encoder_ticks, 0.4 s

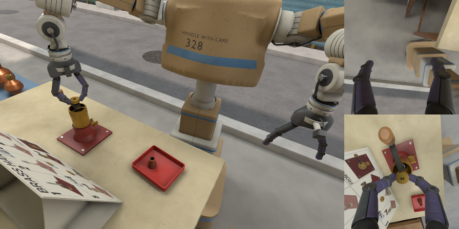R joints 121 44 -126 89 -76 21 -17, 422 -392 982, 0 0 -100, -85 53 0, 23, tips 0 -18 145, 0 21 147. L joints -51 135 44 121 -62 14 -111, 338 330 955, 0 0 -100, 0 -100 0, 126, tips 0 75 146, 0 -74 147. Torso joints 509. Base. Camera 842 93 1368, -76 -23 -61, -33 94 6
3422,2549,615,3058,1184,2290,1852,23,0,-18,145,0,21,147,1472,3589,2549,3429,1342,2206,790,126,0,75,146,0,-74,147,509,0,0,2048

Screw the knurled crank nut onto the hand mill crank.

3409,2557,638,3055,1170,2279,2482,8,0,-4,140,0,-2,138,1470,3590,2549,3428,1342,2205,790,126,0,75,146,0,-74,147,510,0,0,2048
